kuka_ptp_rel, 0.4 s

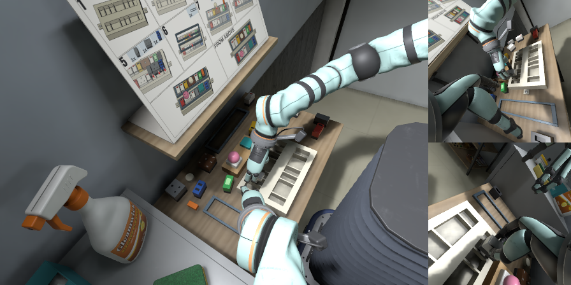R joints 56 9 -59 78 77 -78 -1, 419 113 82, 9 -15 -98, 1 99 -15, 17, tips 12 25 104, 17 54 105, 3 55 105. L joints 21 87 -37 135 76 -46 26, 350 254 173, 0 0 -100, -71 71 0, 81, tips 13 10 103, 18 -89 104, 3 -90 105. Torso joints 290. Base. Camera 269 408 671, 43 -44 -79, -82 -56 -14

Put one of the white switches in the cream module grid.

R: PTP_REL {A1 -0.15, A2 -0.25, A3 -0.08, A4 -0.56, A5 -0.26, A6 0.41, A7 -0.46}
R: GRIP(2.5)
L: PTP_REL {A1 -0.02, A2 0.02, A3 0.00, A4 -0.02, A5 0.02, A6 0.05, A7 -0.06}
